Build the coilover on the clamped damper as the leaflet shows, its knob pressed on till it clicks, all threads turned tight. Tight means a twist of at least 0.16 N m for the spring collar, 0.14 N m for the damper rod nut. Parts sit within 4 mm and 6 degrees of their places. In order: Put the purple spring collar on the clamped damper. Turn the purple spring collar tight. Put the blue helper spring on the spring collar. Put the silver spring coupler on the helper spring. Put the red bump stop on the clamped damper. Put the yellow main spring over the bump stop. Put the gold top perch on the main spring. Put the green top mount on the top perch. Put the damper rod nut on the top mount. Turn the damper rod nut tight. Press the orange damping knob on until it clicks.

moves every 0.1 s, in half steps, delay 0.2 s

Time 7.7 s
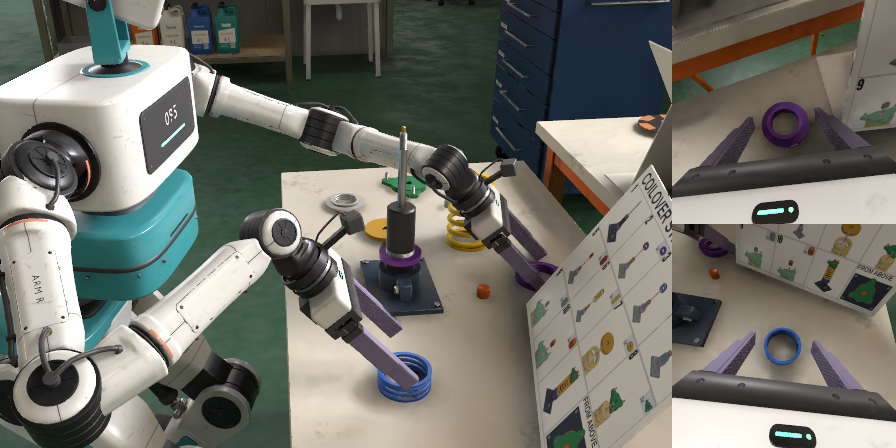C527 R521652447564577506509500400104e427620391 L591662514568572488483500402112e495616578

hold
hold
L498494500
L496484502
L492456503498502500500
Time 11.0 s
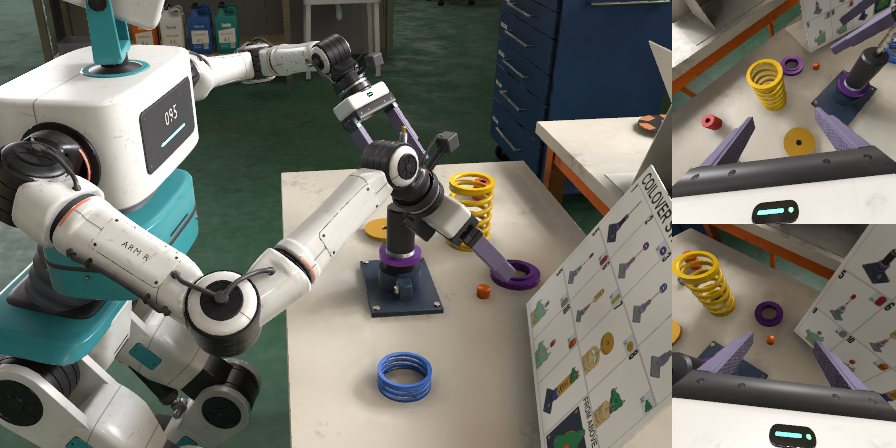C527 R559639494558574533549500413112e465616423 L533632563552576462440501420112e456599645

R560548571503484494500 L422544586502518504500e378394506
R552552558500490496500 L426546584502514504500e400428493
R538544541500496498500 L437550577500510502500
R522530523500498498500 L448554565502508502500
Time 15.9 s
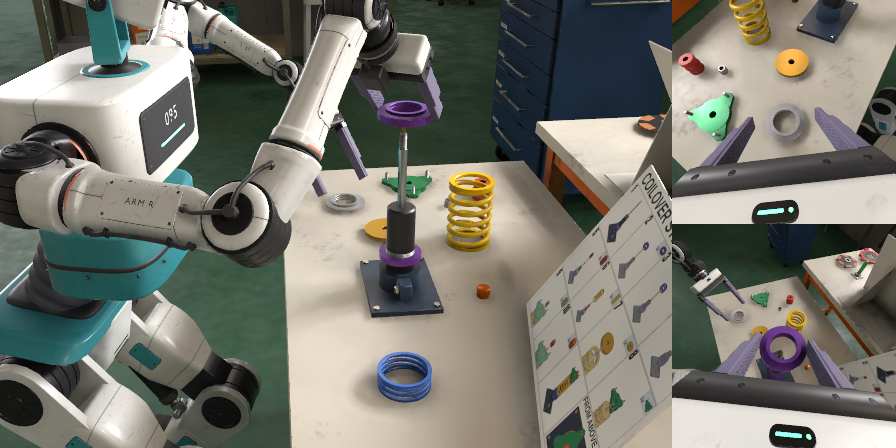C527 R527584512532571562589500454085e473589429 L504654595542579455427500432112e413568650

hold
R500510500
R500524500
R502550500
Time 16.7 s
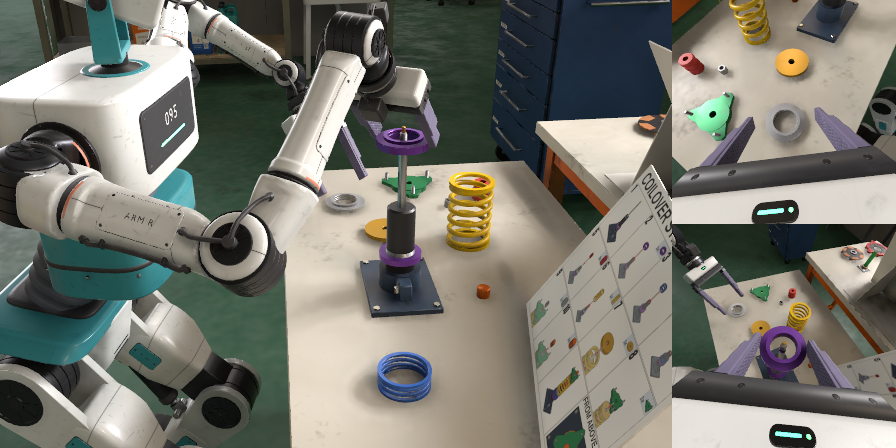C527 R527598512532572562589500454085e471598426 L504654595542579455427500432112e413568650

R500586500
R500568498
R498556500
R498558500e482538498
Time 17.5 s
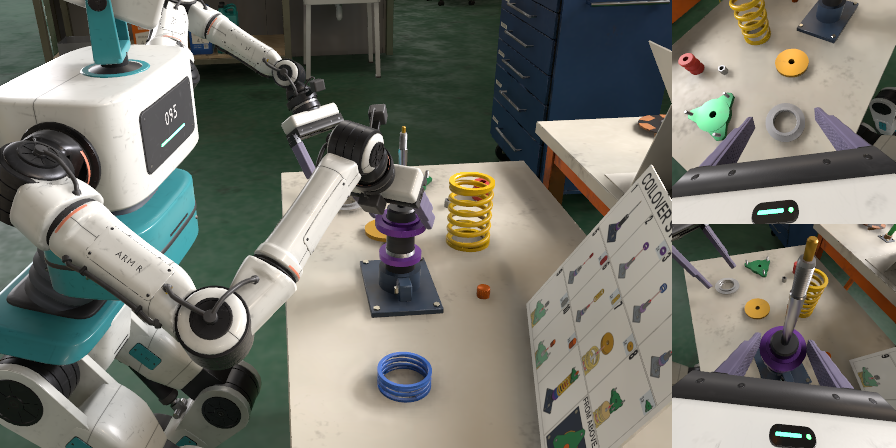C527 R527633512532572562589500455085e462620422 L504654595542579455427500432112e413568650

R500526500
R500514500
R500508500500502500500
R500502500500512500500
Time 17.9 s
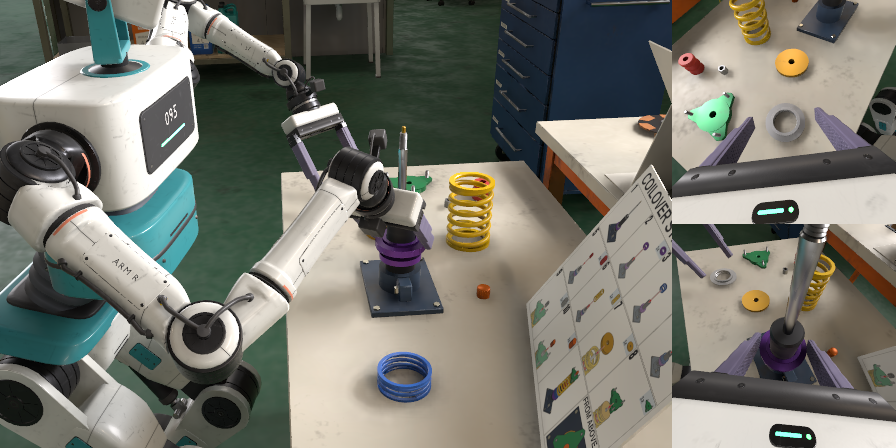C527 R527641512532572562589500455085e459624421 L504654595542579455427500432112e413568650

R502502498500522500500
R502502498500530500500
R502502498500536502500
R502502498500532502500
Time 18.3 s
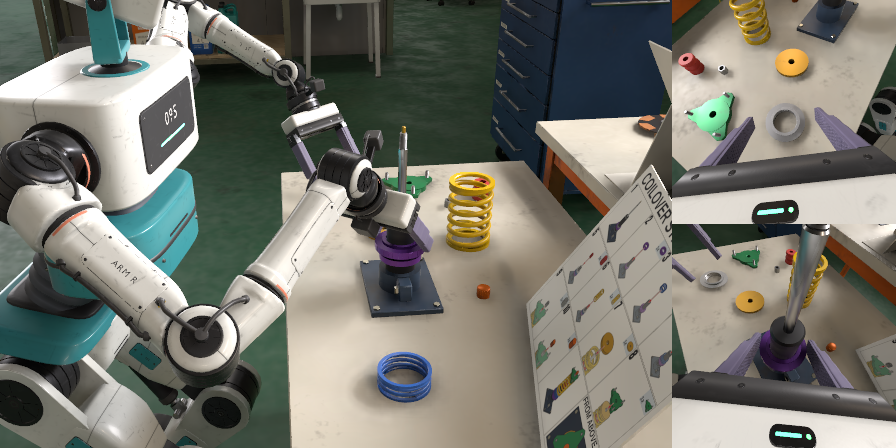C527 R527641512539571558583500444085e458626420 L504654595542579455427500432112e413568650

R500502498500524500500
R500502500500514500500
R500502500
hold
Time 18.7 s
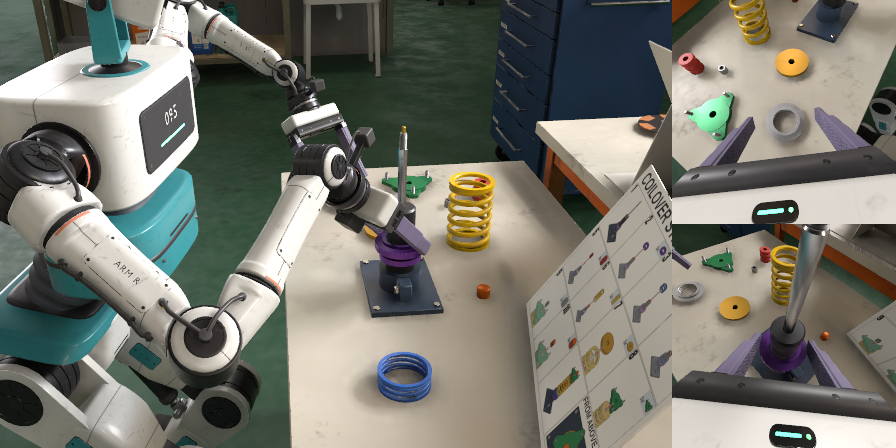C527 R528641512551571548568500427085e458627422 L504654595542579455427500432112e413568651

hold
R500502500500498502513
hold
R500502500500500500500
hold
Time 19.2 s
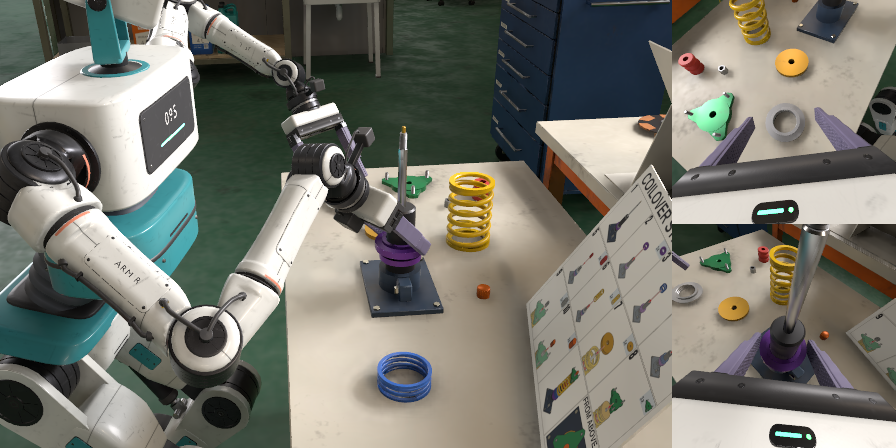C527 R528641512551572548568500427085e458627423 L504654595542579455427500432112e413568650

hold
hold
R500500500502496498500
R500504500507492495500
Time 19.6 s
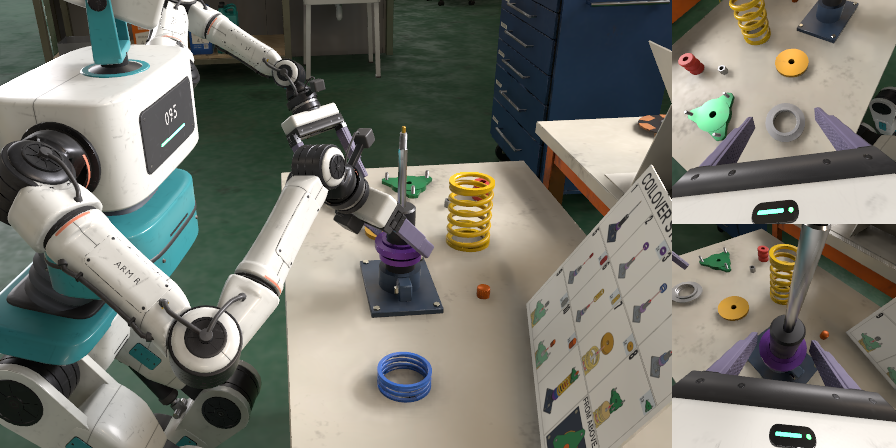C527 R528642512551572547568500427098e458627422 L504654595542579455427500432112e413568650

R498510500513484489500
R496512500520474482500
R494512499525468479500
R496514498526468481500
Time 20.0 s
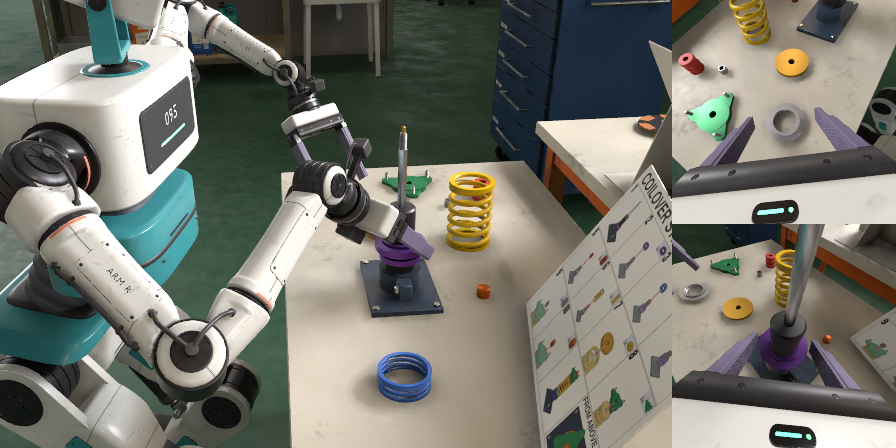C527 R527643512550565557575501434098e454630419 L504654595542579455427500432112e413568650

R498512496524474485491
R498508496517482488500
R500504496511490491500
R505502494504496496500
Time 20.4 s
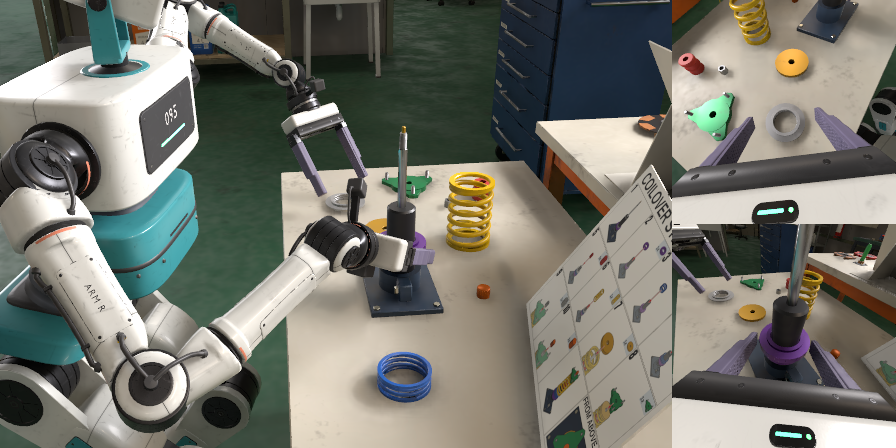C527 R526646511543546578587501451095e443635412 L504654595542579455427500432112e413568650

R513500512
R526500537
R534500554
R536500556
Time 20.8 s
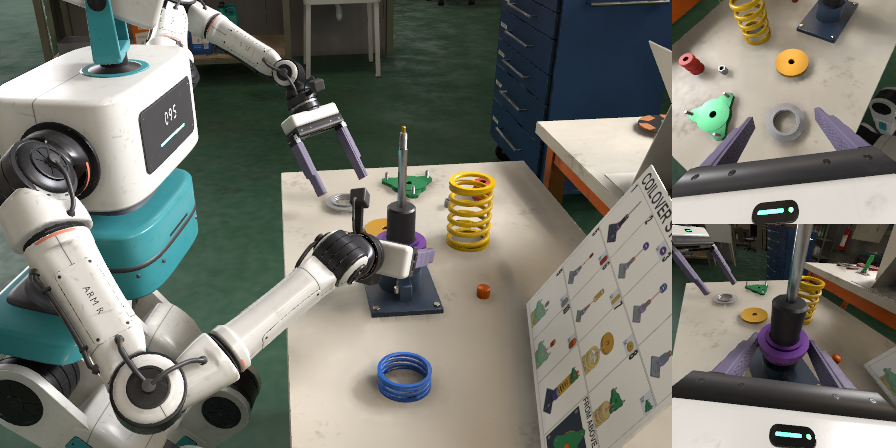C527 R528646513541542581589500455089e442637413 L504654595542579455427500432112e413568650

R525500545 L500500500
R505500525
R487500494
R474500465
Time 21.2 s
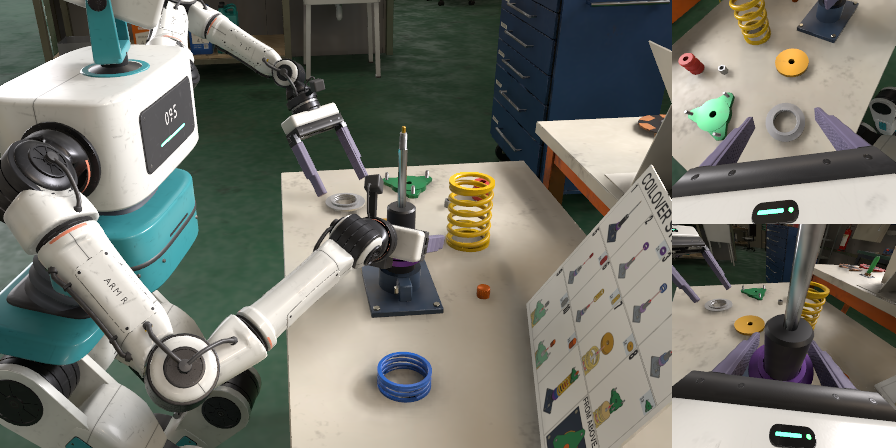C527 R533646524541542581589500454089e450637422 L504654595542579455427500432112e413568650

R468500446
R466500442
R477500455
R497500475
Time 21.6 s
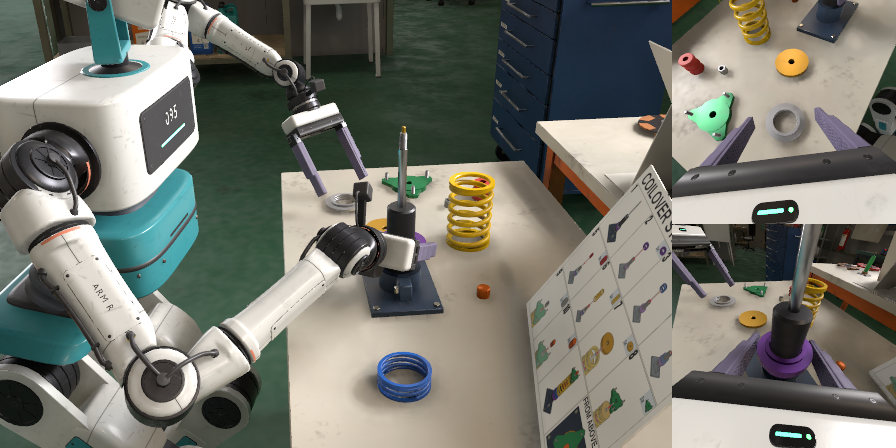C527 R528646515542542580589500454089e445637416 L504654595542579455427500432112e413568650

R515502506
R528502535
R534500554
R536500558
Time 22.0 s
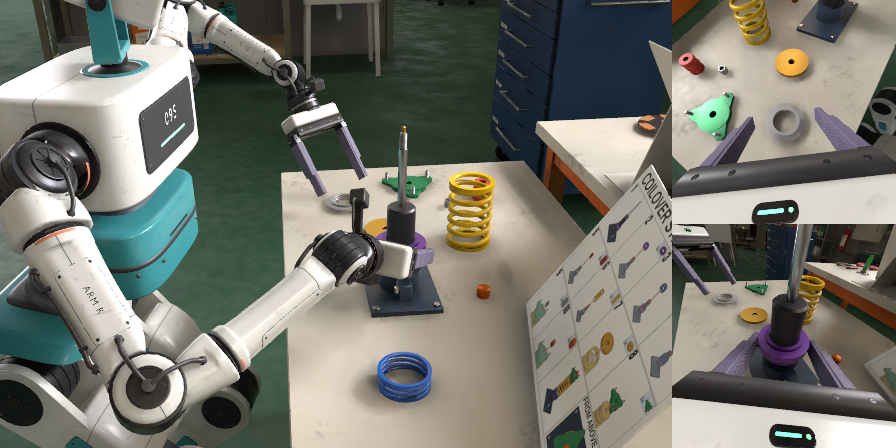C527 R528646513541542581589500455089e442636413 L504654595542579455427500432112e413568650

R525500545
R505500523
R487500494
R474500465
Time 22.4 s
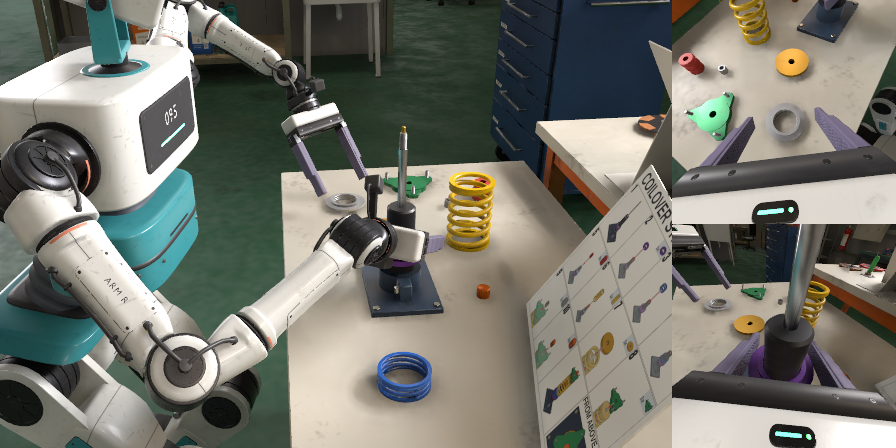C527 R533646524541542581589500454089e450637422 L504654595542579455427500432112e413568650

R468500446
R466500442
R477500455
R497500475
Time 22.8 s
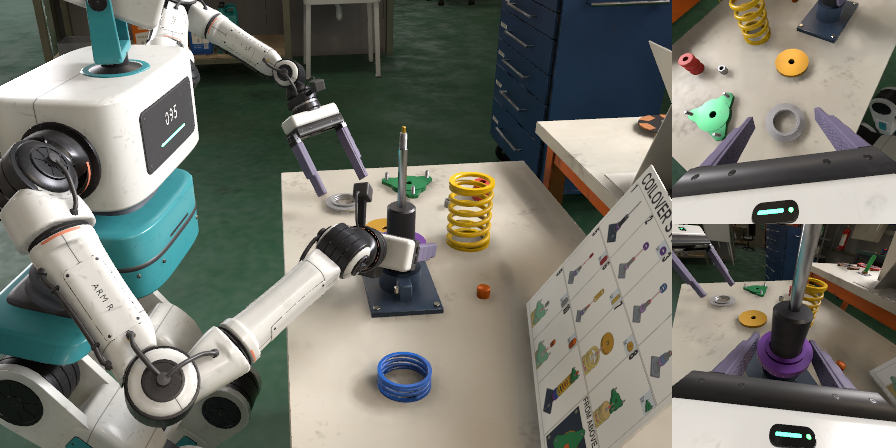C527 R528646515542542580589500454089e445637416 L504654595542579455427500432112e413568650

R515500506
R528500535
R534500552
R536500556
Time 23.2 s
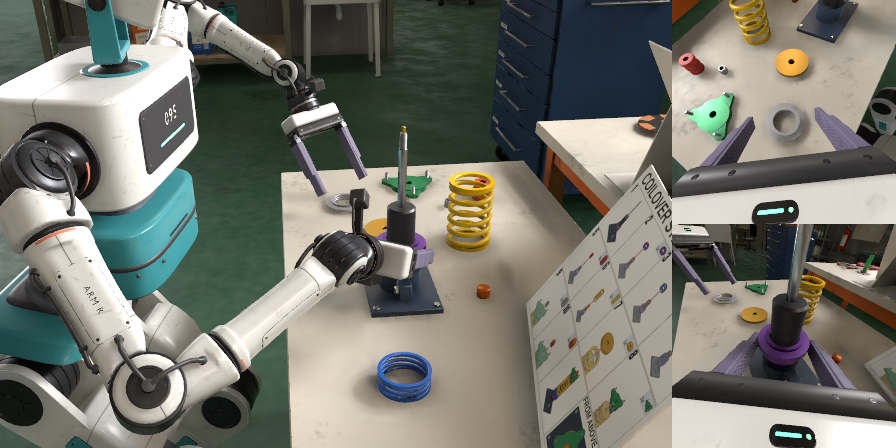C527 R528646513541542581589500455089e442636413 L504654595542579455427500432112e413568650

R525500545
R505500525
R487500494
R474500465
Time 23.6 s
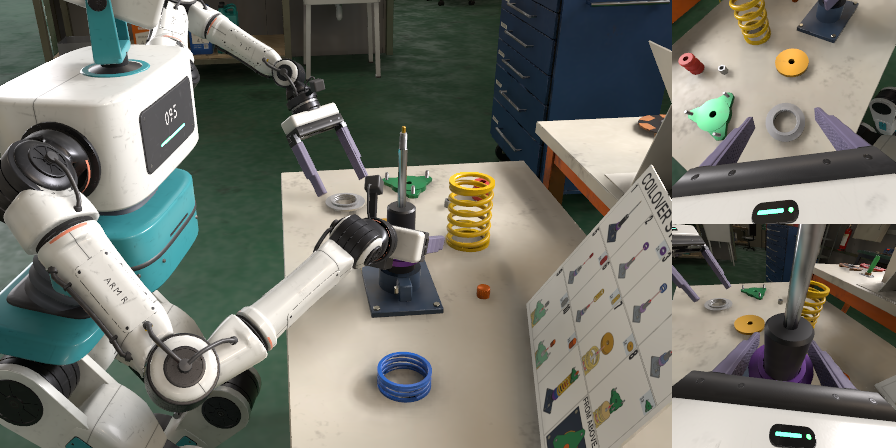C527 R533646524541542581589500454089e450637422 L504654595542579455427500432112e413568650

R468500446
R466500442
R477500455
R497500475
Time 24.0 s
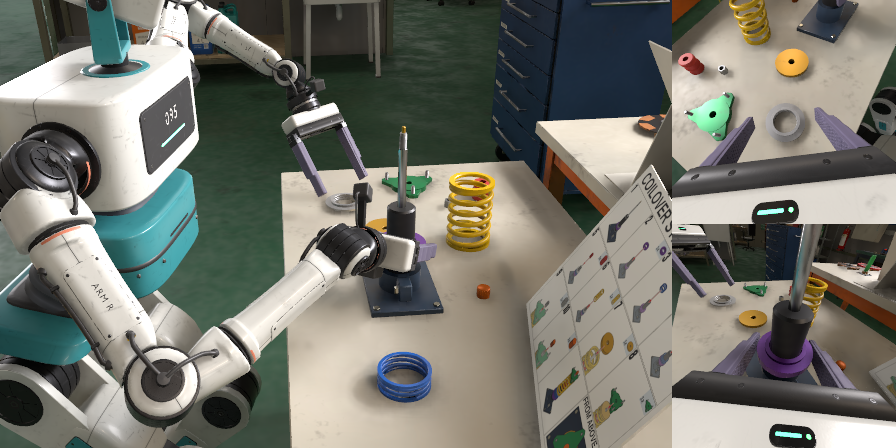C527 R528646515542542580589500454089e445637416 L504654595542579455427500432112e413568650

R516500504
R528502535
R534500554
R536500558
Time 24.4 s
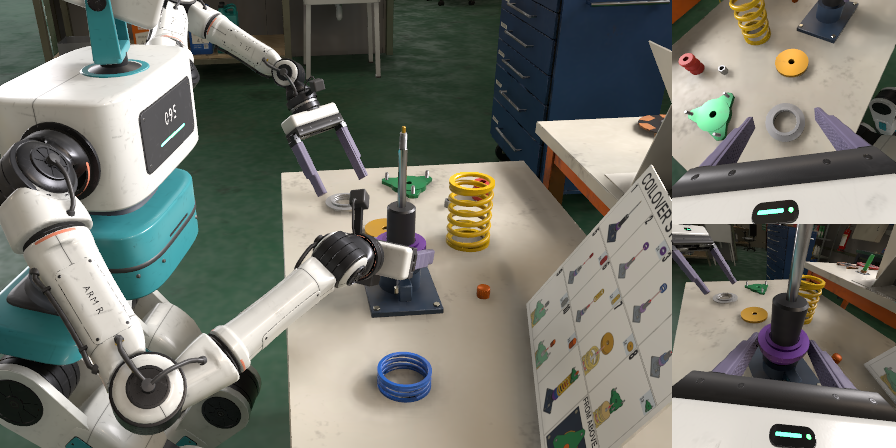C527 R528647513541542581589500455089e442636412 L504654595542579455427500432112e413568650

R525500545
R505500523
R487500494
R474500465
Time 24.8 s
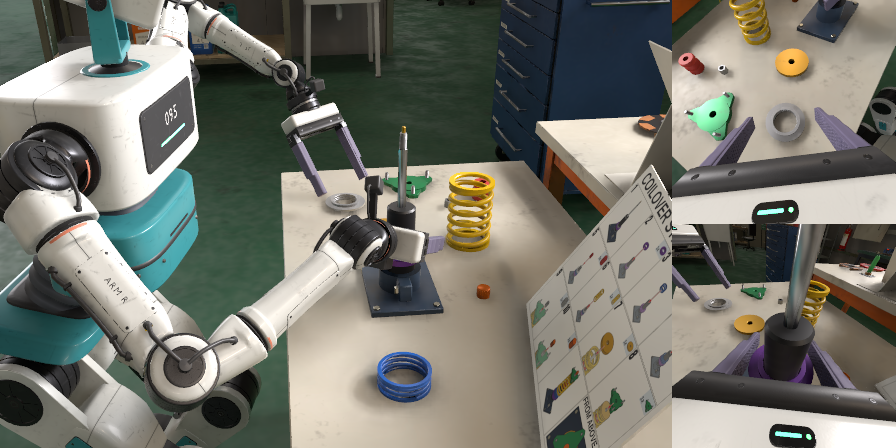C527 R533647524541542581589500454089e450637422 L504654595542579455427500432112e413568650

R468500446
R466500442
R477500455
R497500475
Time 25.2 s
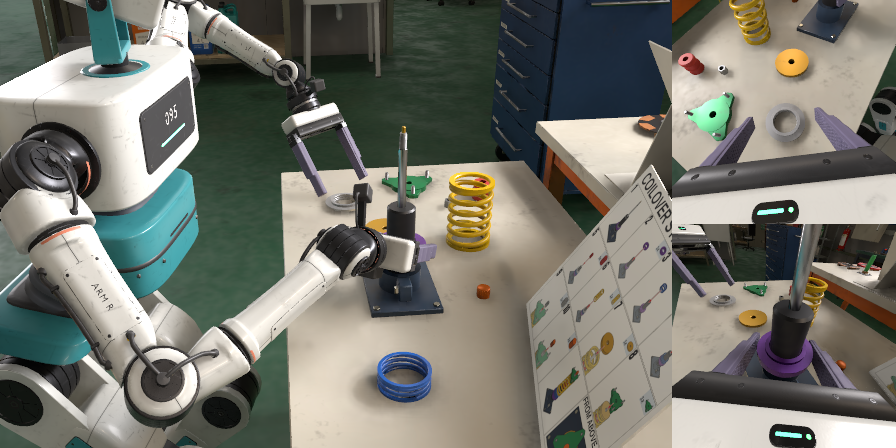C527 R528647515542542580589500454089e445637416 L504654595542579455427500432112e413568650

R515500506
R528500535
R534500552
R536500556
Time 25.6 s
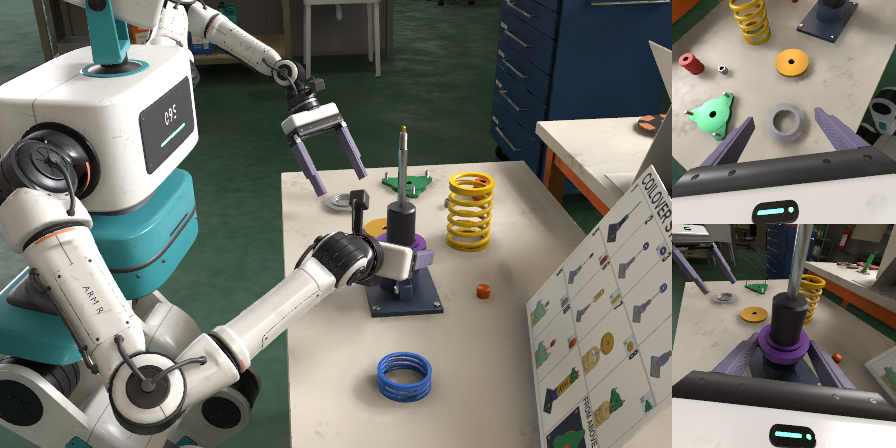C527 R528647513541542581589500455089e442636412 L504654595542579455427500432112e413568650

R525500545
R505500525
R487500494
R474500465
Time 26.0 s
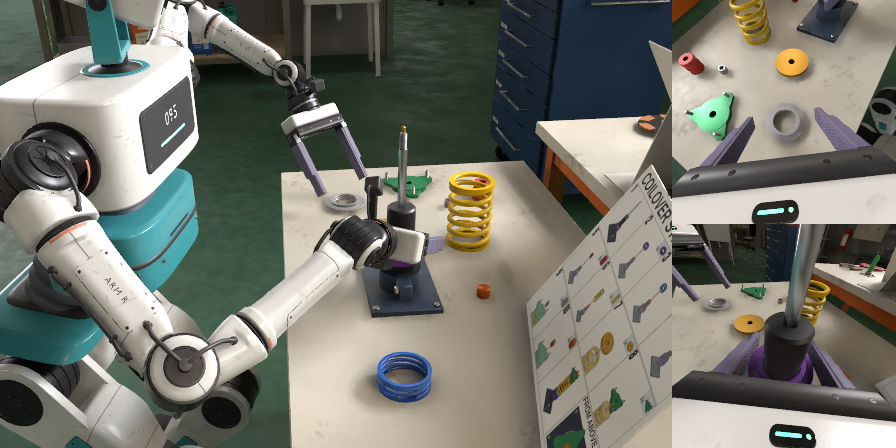C527 R533647524541542581589500454089e450637422 L504654595542579455427500432112e413568650

R468500446
R466500442
R473500457
R486500480
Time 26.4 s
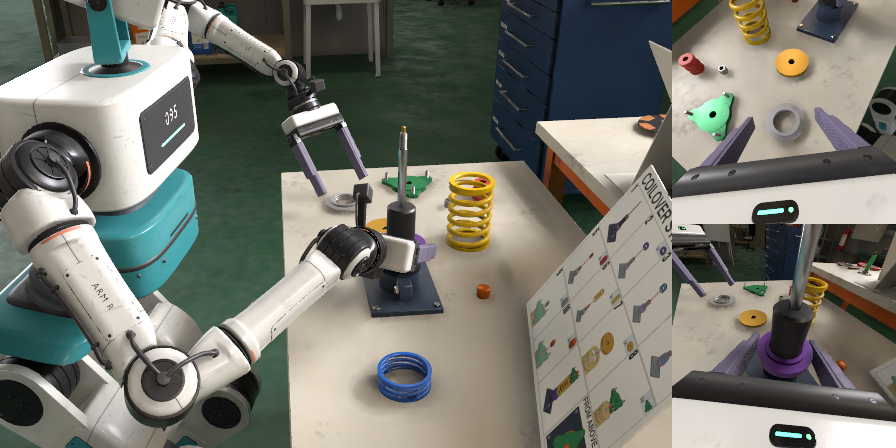C527 R528647515542542580589500454089e445637416 L504654595542579455427500432112e413568650

hold
hold
R504502500
R512502501
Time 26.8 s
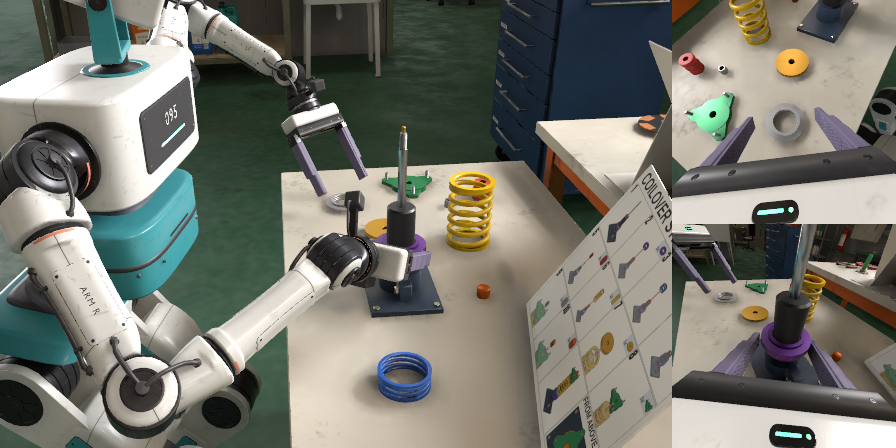C527 R526647511542542580589500454089e440636411 L504654595542579455427500432112e413568650

R524500521
R531500548
R536500558
R532500554
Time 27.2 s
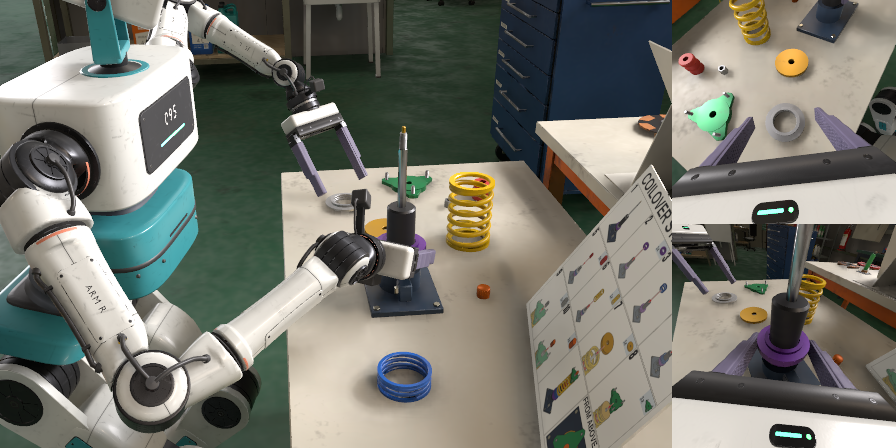C527 R528647515541542581589500455089e443636413 L504654595542579455427500432112e413568650

R514500534
R495500509
R478498479
R471500454
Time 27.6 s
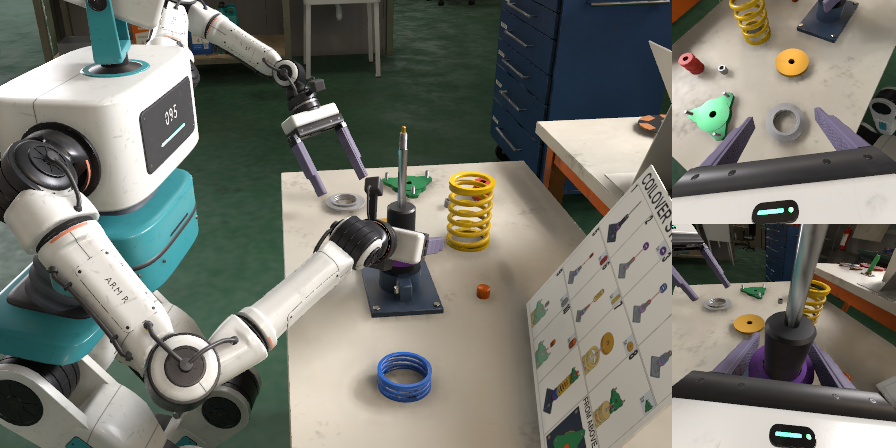C527 R533647524541542581589500454089e450637422 L504654595542579455427500432112e413568650

R466500444
R470500446
R486500464
R505500489
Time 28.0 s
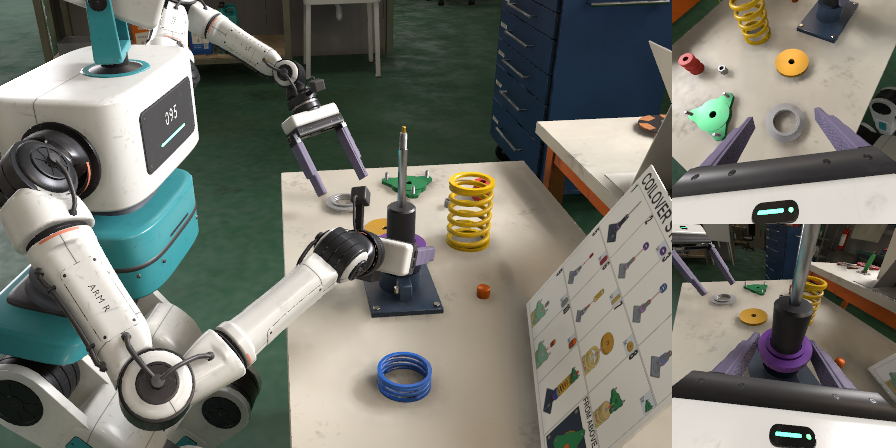C527 R527647514542542580589500454089e444636414 L504654595542579455427500432112e413568650

R522502521
R531500548
R536500556
R532500554
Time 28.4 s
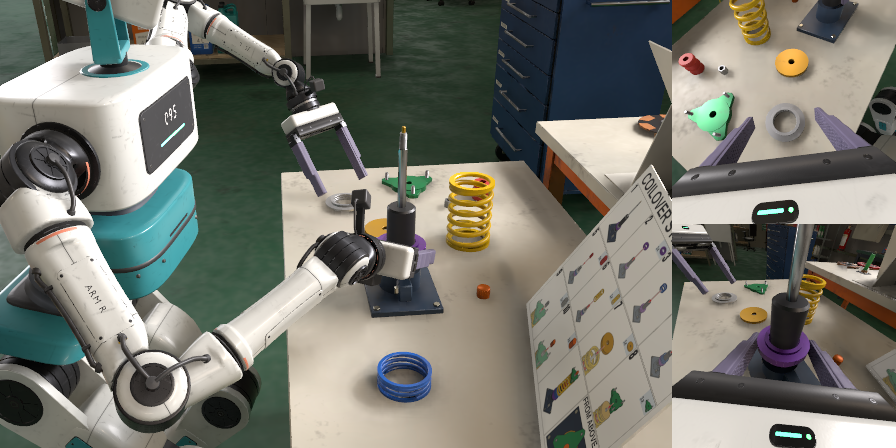C527 R529647515541542581589500455089e443636413 L504654595542579455427500432112e413568650

R514500534
R495500509
R478500479
R471500452
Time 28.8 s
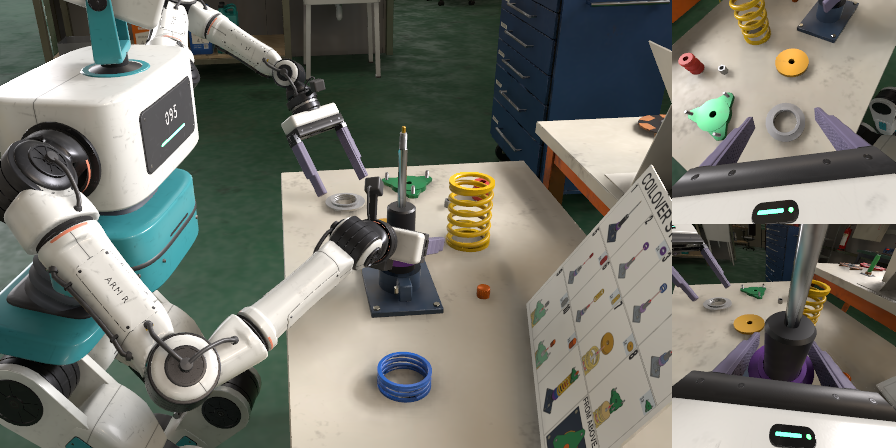C527 R533647524542542581589500454089e450636422 L504654595542579455427500432112e413568650

R466500442
R470500446e458502461
R486500466
R507502489
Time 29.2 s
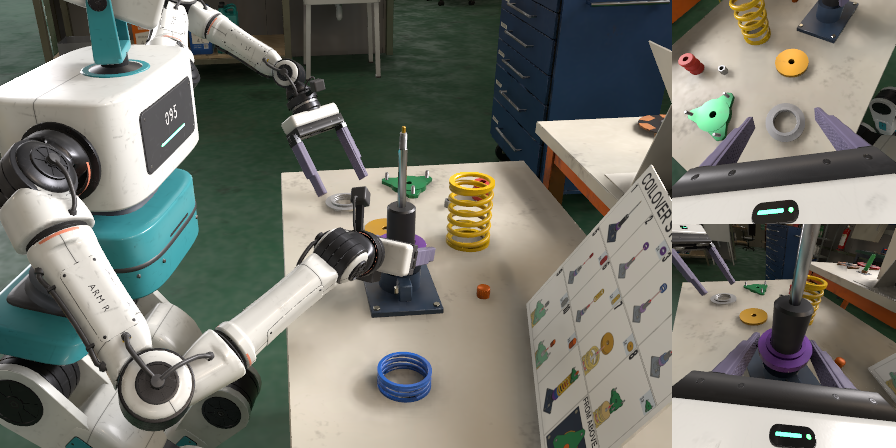C527 R527647514542542580589500454089e444636414 L504654595542579455427500432112e413568650

R524502519
R531500548
R536500556
R532500554
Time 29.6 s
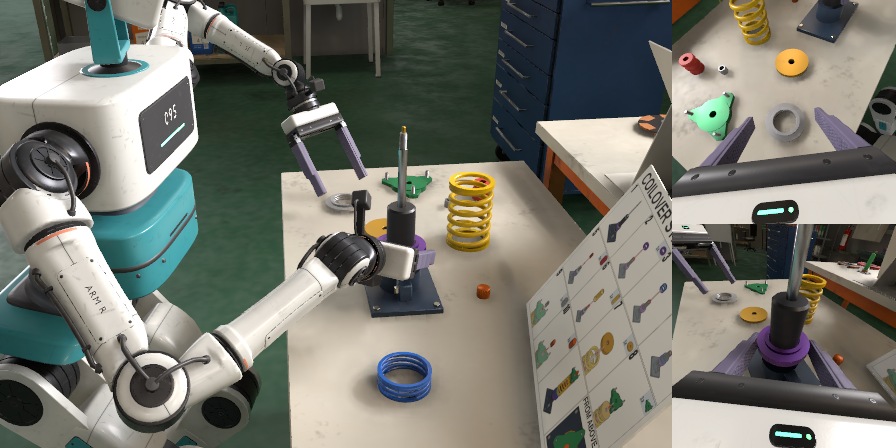C527 R529648515541542581589500455089e443637414 L504654595542579455427500432112e413568650

R514500534
R495500511
R478500479
R471500452
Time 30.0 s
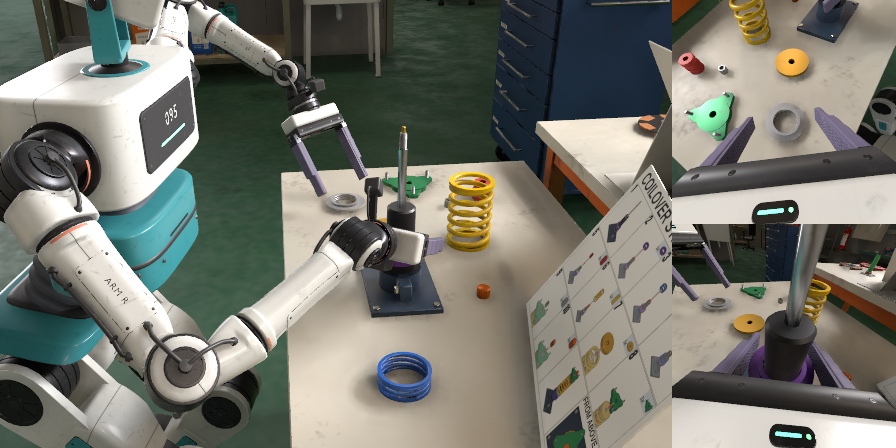C527 R533648524541542581589500454089e450637422 L504654595542579455427500432112e413568650

R466500444
R470500446
R486500464
R505500489
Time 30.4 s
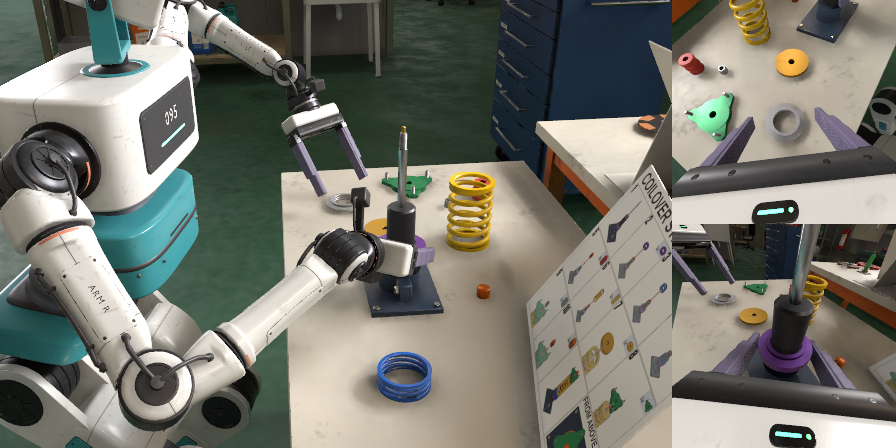C527 R527648514542542580589500454089e443637415 L504654595542579455427500432112e413568650

R524502521
R531500548
R534500556
R532500554
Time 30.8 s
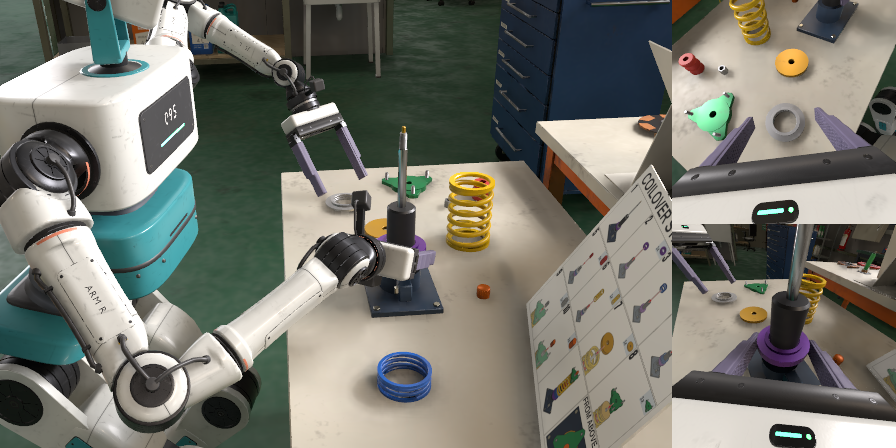C527 R529648515541542581589500455089e443637414 L504654595542579455427500432112e413568650

R516500534
R495500509
R478500479
R471500452
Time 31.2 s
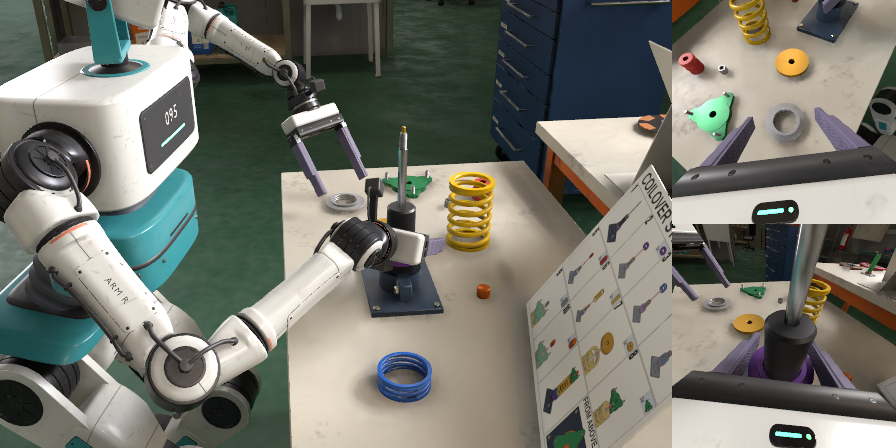C527 R533648524542542581589500454089e450637422 L504654595542579455427500432112e413568650

R466500442
R470500446
R486500466
R507500489
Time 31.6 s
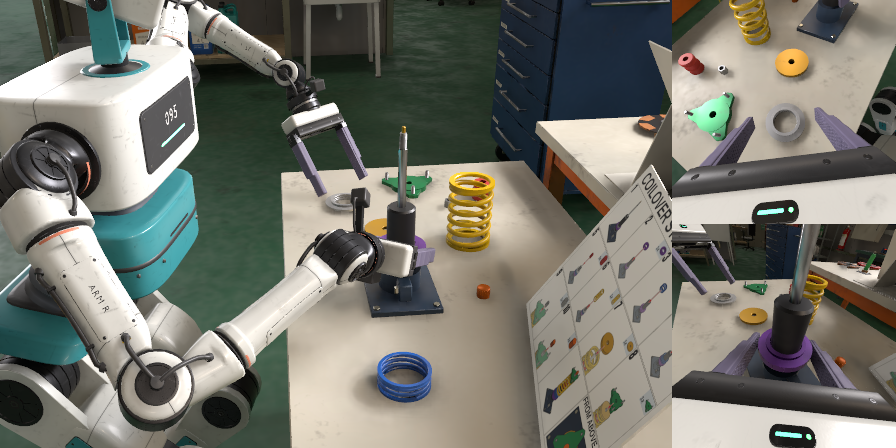C527 R527648514542542580589500454089e443637415 L504654595542579455427500432112e413568650

R524502519
R531500546
R536500556
R532500554
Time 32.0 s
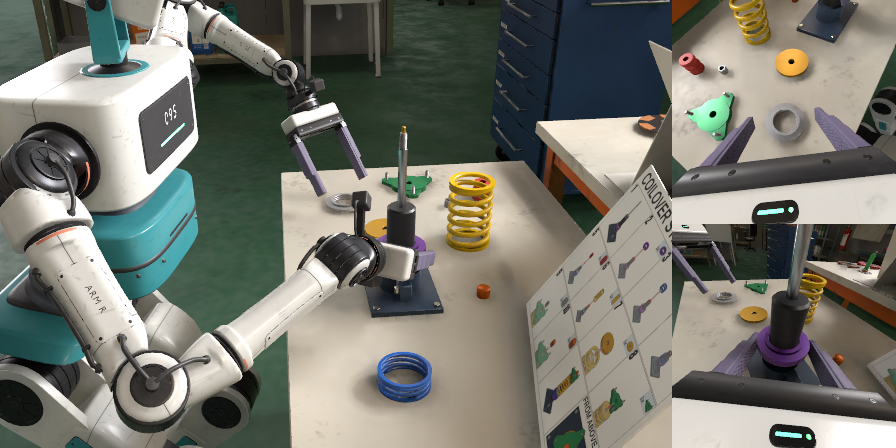C527 R529648515541542581589500455089e443637413 L504654595542579455427500432112e413568650

R516500536
R496500514
R480500482
R471500452
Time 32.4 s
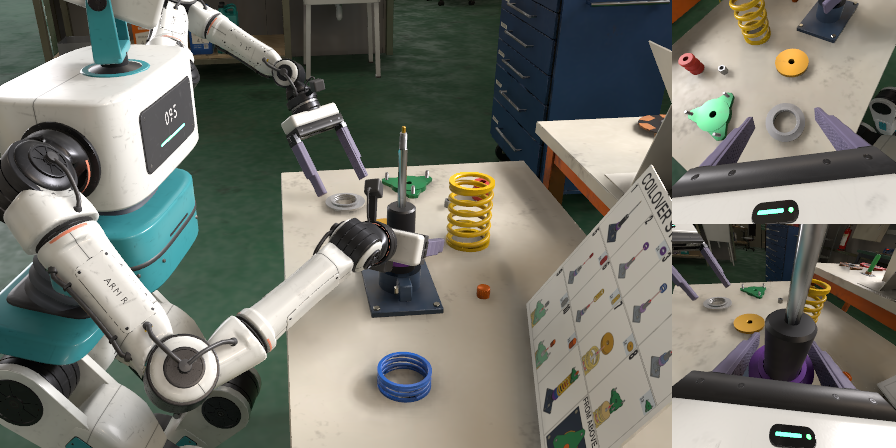C527 R533648524541542581589500454089e450637422 L504654595542579455427500432112e413568650

R465500440
R468500442
R484500462
R506500487
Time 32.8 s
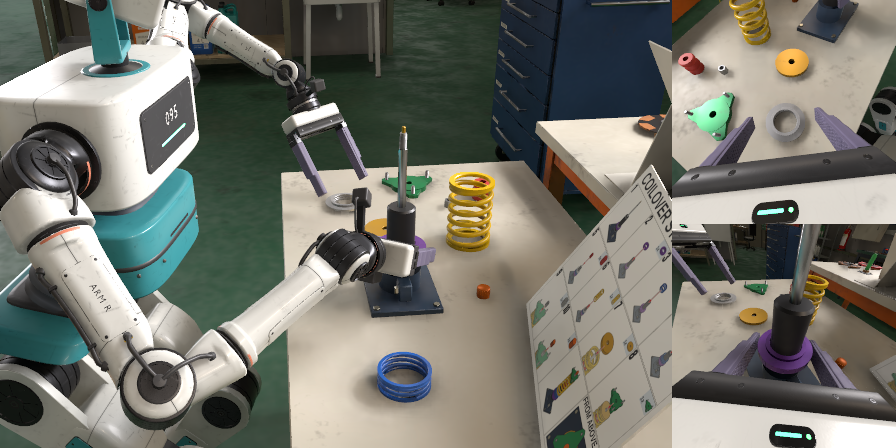C527 R527648515541542581589500454089e444637415 L504654595542579455427500432112e413568650

R522500519
R527500543
R518500534
R504498515
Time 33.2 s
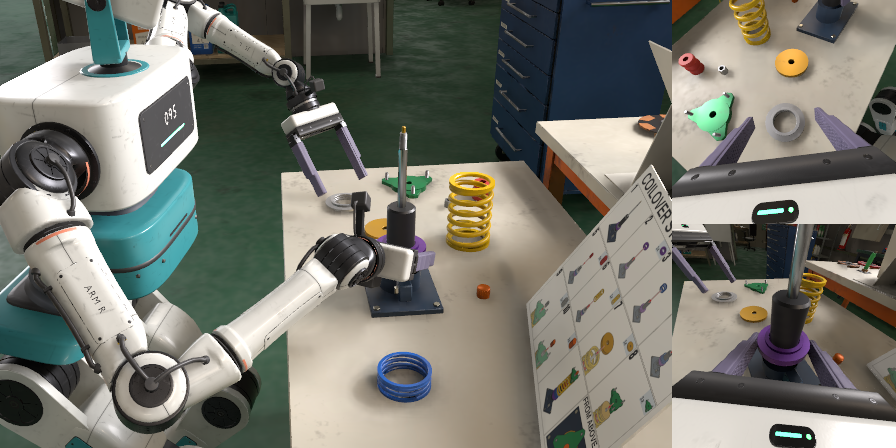C527 R528648514541542581589500454089e442637413 L504654595542579455427500432112e413568650

hold
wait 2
R500500500500500500490
hold
hold
